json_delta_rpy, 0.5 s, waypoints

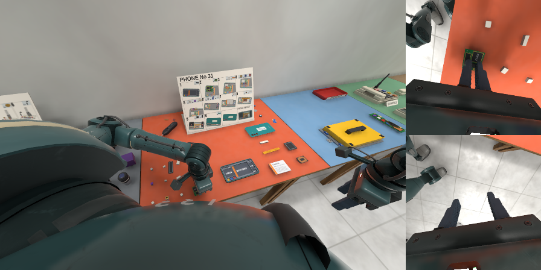R 420 -259 133, -1 0 -100, 95 -31 -1, 56. L 284 150 29, 0 0 -100, 63 78 -1, 9. Base. Head 28 47. Camera 99 38 558, 60 32 -73, 47 -88 0

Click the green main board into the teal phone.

{"right": {"position": {"x": 0.2, "y": 0.2, "z": 0.0}}, "left": {"position": {"x": 66.5, "y": -42.9, "z": 22.5}, "rotation": {"roll": -0.1, "pitch": 0.0, "yaw": -1.8}, "grip": 0.07}, "base": {"forward": 0.2, "left": 0.1, "turn_left": 0.0}}
